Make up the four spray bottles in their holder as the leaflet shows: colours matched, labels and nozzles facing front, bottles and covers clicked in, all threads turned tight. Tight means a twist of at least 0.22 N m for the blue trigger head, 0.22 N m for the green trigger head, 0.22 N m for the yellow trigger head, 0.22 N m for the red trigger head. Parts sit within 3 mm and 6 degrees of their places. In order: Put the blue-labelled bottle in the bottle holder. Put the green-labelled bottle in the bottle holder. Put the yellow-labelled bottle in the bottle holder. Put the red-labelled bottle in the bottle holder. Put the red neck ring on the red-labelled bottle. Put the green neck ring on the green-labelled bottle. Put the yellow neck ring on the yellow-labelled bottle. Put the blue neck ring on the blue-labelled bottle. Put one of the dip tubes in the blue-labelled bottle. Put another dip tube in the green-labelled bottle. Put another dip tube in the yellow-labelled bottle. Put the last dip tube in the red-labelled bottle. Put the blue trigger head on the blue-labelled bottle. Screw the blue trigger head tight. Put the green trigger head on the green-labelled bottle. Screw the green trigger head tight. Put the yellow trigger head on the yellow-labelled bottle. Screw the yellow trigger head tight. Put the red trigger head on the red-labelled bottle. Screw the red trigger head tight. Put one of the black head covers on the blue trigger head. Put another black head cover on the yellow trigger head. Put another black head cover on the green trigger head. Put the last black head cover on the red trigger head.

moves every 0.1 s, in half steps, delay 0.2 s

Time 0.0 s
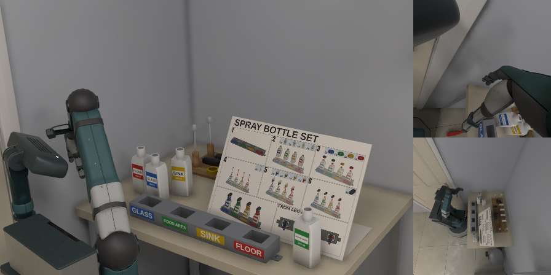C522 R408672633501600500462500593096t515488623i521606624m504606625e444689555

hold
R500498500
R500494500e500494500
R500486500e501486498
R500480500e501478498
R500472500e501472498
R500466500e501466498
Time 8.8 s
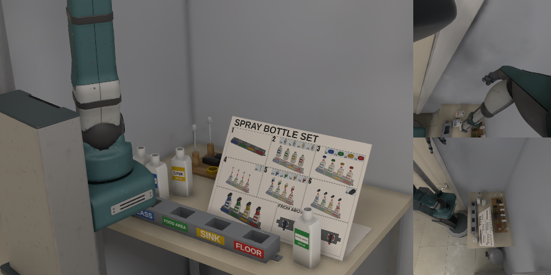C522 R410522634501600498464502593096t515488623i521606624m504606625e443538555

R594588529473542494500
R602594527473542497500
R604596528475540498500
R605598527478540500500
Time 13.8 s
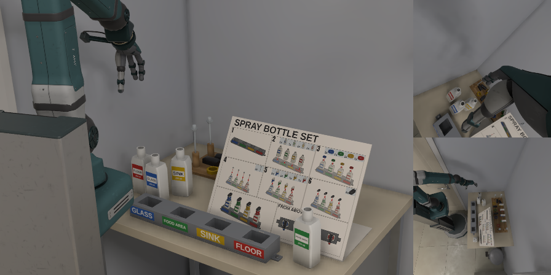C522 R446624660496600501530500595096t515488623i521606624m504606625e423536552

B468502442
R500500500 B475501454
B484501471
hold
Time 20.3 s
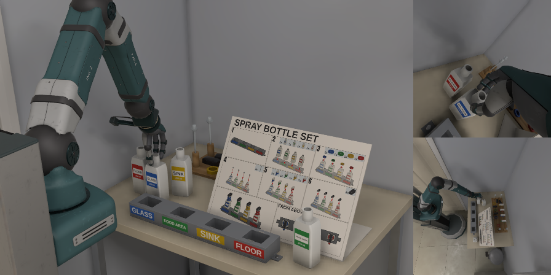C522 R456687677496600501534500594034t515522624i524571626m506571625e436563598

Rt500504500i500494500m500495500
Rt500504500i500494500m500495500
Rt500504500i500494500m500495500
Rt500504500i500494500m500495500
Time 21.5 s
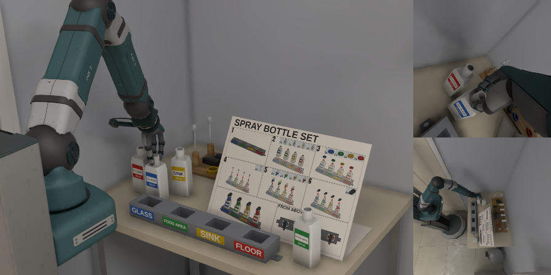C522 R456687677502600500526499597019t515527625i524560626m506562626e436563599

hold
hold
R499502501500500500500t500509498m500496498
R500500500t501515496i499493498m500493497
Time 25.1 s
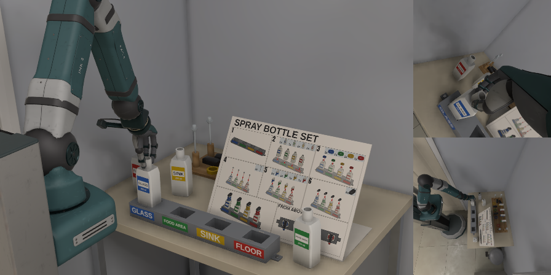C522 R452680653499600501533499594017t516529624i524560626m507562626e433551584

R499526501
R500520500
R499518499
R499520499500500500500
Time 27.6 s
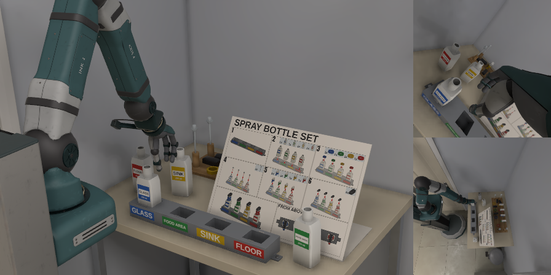C522 R468677643503600503544496590042t515518625i524575625m507576625e437548578

R618504424501520484500
R618502424499520483500
R618500424495518485500
R621500424494518486500
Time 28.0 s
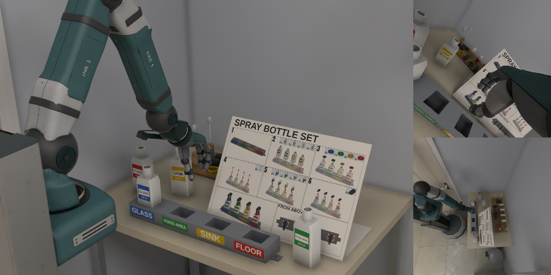C522 R492677628514599503556489582042t515518625i524575625m507576625e446548573

R621498424491516489500
R618498424488516492500
R618496424486516495500
R615496427487514496500
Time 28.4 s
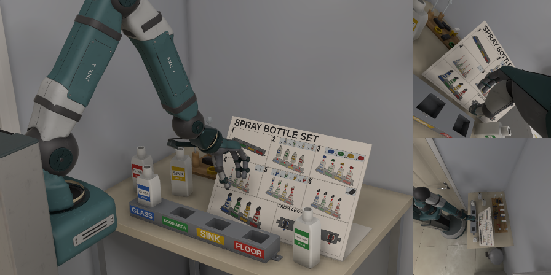C522 R515677613522598496565488575042t515518625i524575625m507576625e454550567

R608496431487512499500
R597496437489512500500
R585498445490510502500
R572500452493508502500
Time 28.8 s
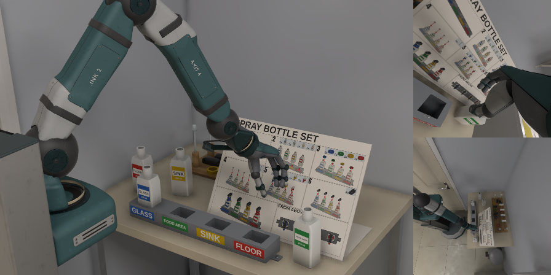C522 R537676598521597486572494569042t515518625i524575625m507576625e463552562

R558502461493504502500
R546504469494504500500
R530506479
R521506487
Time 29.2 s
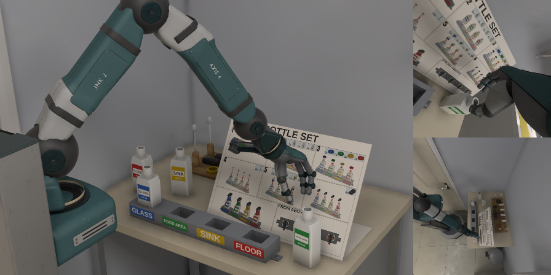C522 R551676589519596480576499565042t515518625i524575625m507576625e469556559

R510506493
R503502497500500500500
hold
hold
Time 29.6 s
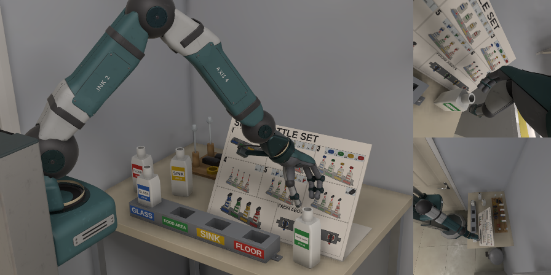C522 R554678587519596478576500565042t515518625i524575625m507576625e472558558

R500500500
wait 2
R500514500
R500530500
R503534500
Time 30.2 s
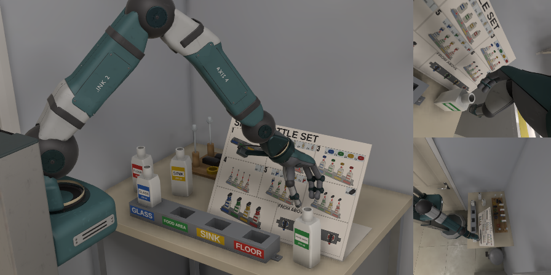C522 R554678587519596478576500565042t515518625i524575625m507576625e472558558

R501532499
R500526500
R497522500
R500514500
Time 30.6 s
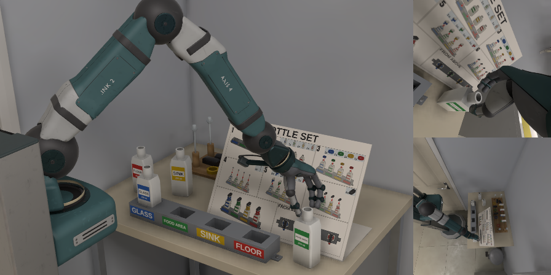C522 R555685587518596478576500564042t515518625i524575625m507576625e476562559

R500510500t500506500i500495500m500495500
hold
Ri500495500m500495500
Rt500505500i500495500m500495500
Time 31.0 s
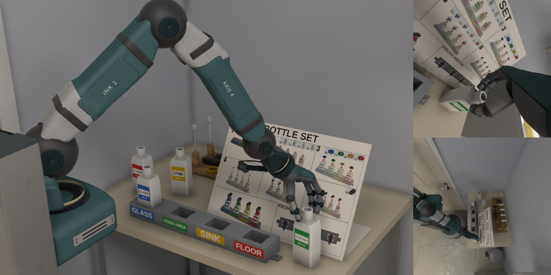C522 R555687587518596478576500564037t515520625i524573625m507573625e477564560

Rt500505500i500495500m500495500
Rt500505500i500495500m500495500
Rt500505500i500495500m500495500
Rt500505500i500495500m500495500
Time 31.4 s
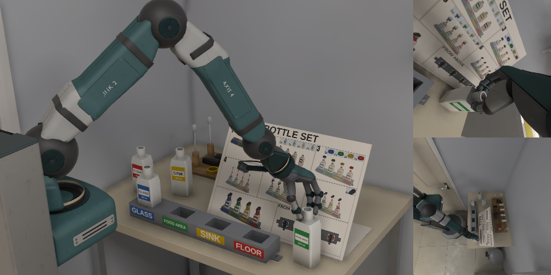C522 R555687587519596478576500565025t515526625i524566625m507567625e478564560

Rt500500499i500495500m499500500
Rt500503499i500499499m500499499
Rt500507498i500499499m500497499
hold
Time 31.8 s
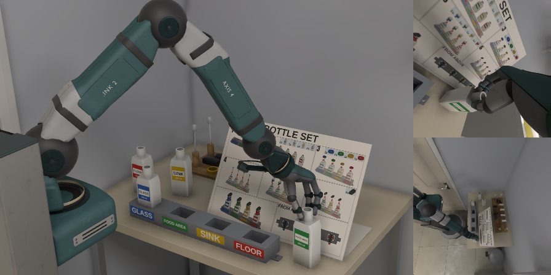C522 R555687587519596478576500565021t515527625i524562626m506565626e478564560

R500500500501502501500t500506499
R501500499507514507500i499498500
R503502497516526512500
R504500496522534515500
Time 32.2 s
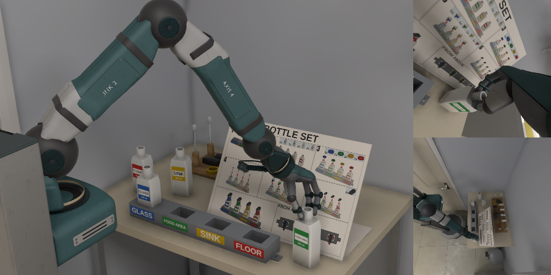C522 R555687587517596479577500563020t515529624i524563625m507565626e478564560

R504500496523538513500
R504500496524538512500
R503502494523536511500
R503502494524536509500
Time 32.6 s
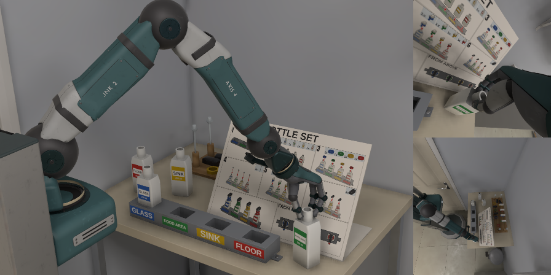C522 R555687587504600492591500542020t515529625i523563626m507565626e478564559

R501502496526538508500
R500502494526536505500
R500502494524534503500t502505499
R501500496514522502500
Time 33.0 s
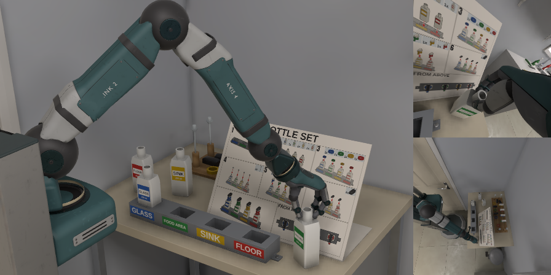C522 R555688586498599510599500516020t514529625i523563626m507565626e479564558

hold
R500500500500500500500
hold
Rt501507498i500497499m499496498
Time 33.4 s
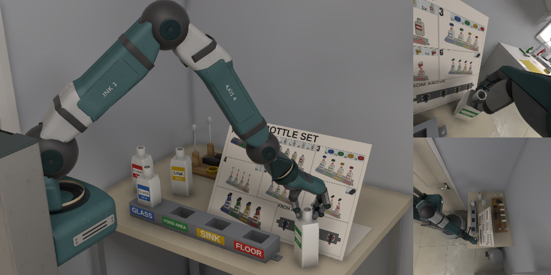C522 R555688586499598519600500504020t515529625i524563626m507564626e479564557

Rt502512497i500495498m499494497
R500498500t502516496i499493498m499492497
R499478501i499493498
R495454506500498497500
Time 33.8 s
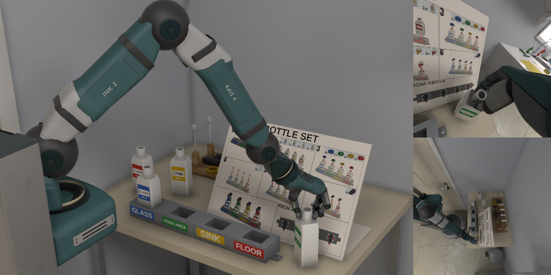C522 R555688586499598519600500504018t516529624i524562625m506564625e479564557

R479430522500492494500
R460416542500486492500
R433424560500480492500
R412440571498474493500t501517495i498491497m500491497
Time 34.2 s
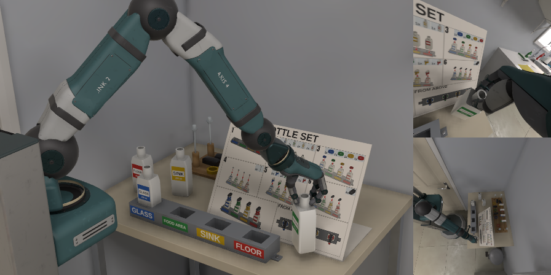C522 R552677589501598519600497508018t516530625i524562625m506564625e473559556

R396462575497470494500t501519494i498490497m500490496
R388480576497470497500t501521493
R385496573496470502500
R383504569494470503500m500490496
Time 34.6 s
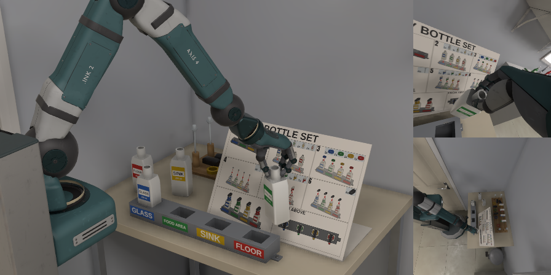C522 R534666603503598518596492526017t516531625i524562625m506564625e458548558

R386508566494470503500
R390510561494470503500
R397510557493472504500
R404512553495474506500
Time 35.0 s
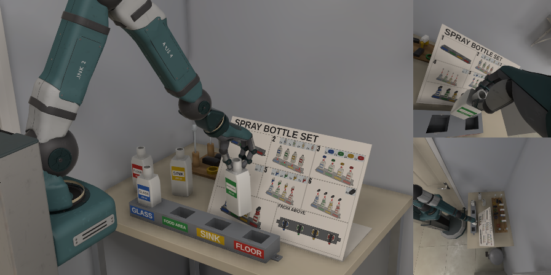C522 R514666615499599515589494544017t516531624i524562625m506564625e448545561

R414510548496476504500
R421508544497478503500
R429506540497480503500
R438508537497482503500
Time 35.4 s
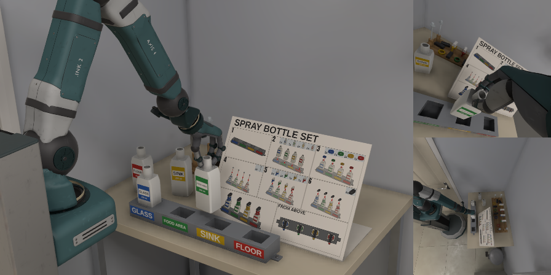C522 R493668626494599510578498562017t516531624i524562625m506564625e443544564

R446508531499484501500
R454506526500488500500t501517494i499491497m500491496
R464508521500490500500t501515495i499492497m500492496
R474510516500494500500t501514496m500492497
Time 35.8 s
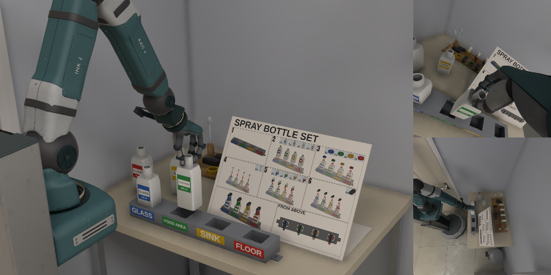C522 R481670633493599507570500572017t516531624i524562625m506564625e439544567

R483510512501496501500i498493498m500493497
R490508505
R496504502
hold
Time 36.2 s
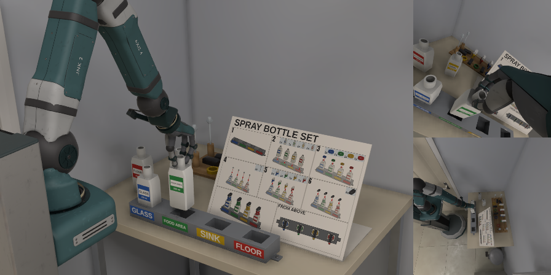C522 R477672635492599507567500575018t515530624i524562625m506564625e439544569

hold
hold
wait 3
R507504496502508504500
R512508493503516508500
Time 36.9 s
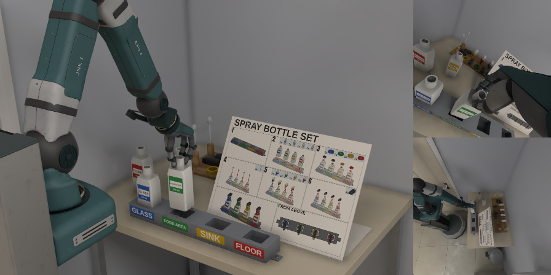C522 R476672636492599507567500575018t515530624i524562625m506564625e439545570

R511512494503514508500
R506514497
R501514499
R500514500
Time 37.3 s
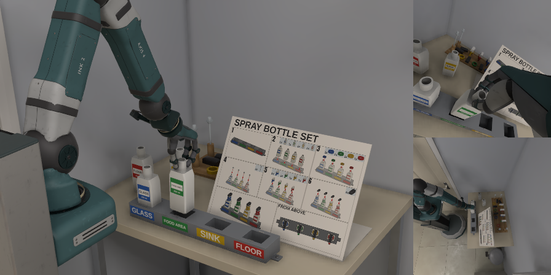C522 R478674635488599510573502569018t515530624i524562625m506564625e440545571

R500514500
R500516500
R499522499500498500500
R497526500500496497500
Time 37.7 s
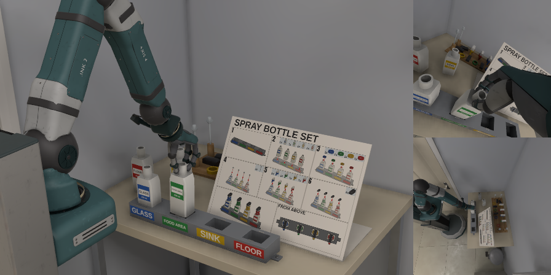C522 R478677635488599510573502569018t515530624i524562625m506564625e442547573

R494530503500496497500
R493530504499494499500
R493530504499494499500
R494526503500496497500
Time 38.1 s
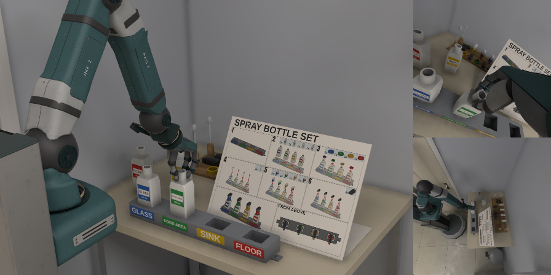C522 R477683635489599509571501570018t515530625i524562625m506564625e444550577

R497522503
R497518500500498500500t501516495
R499520499t501519494i499492497m500492498
R499520499t501520494i499491497m500492498
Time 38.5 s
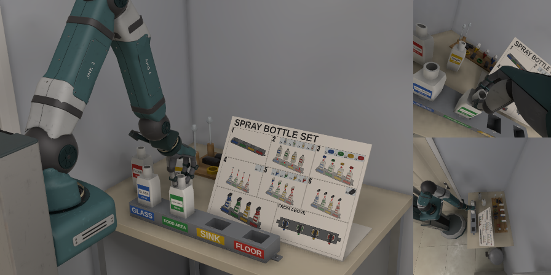C522 R476687636490599509569500572018t516530625i524562625m506563624e446553581

R499518499t501522493m500491497
Ri498491497
hold
hold
R499512499t500511497i499495499m500495499
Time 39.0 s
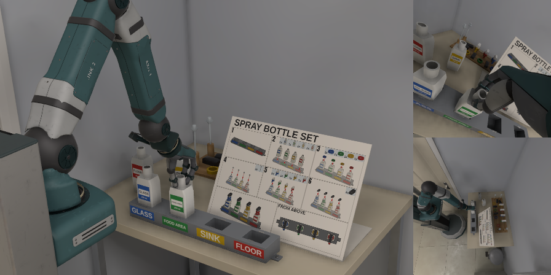C522 R476687636491599509569500573017t517530624i524561625m507563624e447554582

R499508499t500499500i501500500m500500501
R497506500499500501500t500498500i501502500m500502500
R497502500t500496500i500504500m500504500
Rt500489500i500513500m500513501
R499498499t499488500m500514501
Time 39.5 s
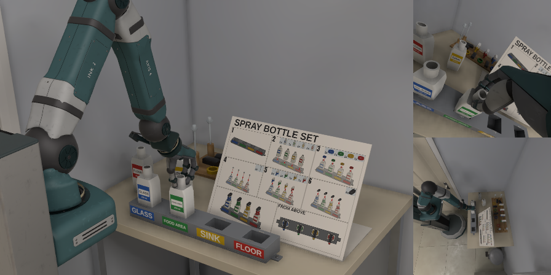C522 R476687636490599509569500572020t517528624i525563625m506564624e447553582

R500480500t499493500i500509500m500515501
R500462503m500511501
R499456507500498500500m500500501
R496460519500496500500m500495500
